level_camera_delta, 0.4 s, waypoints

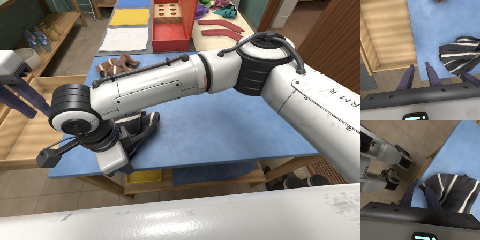R -156 436 138, 0 100 0, -51 0 86, 35. L -386 326 246, 0 100 0, 100 0 9, 39. Base. Head -5 56. Camera 1252, 0 83 56, 100 0 0

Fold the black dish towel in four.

R500505501500500500493 L500500500 B500500500
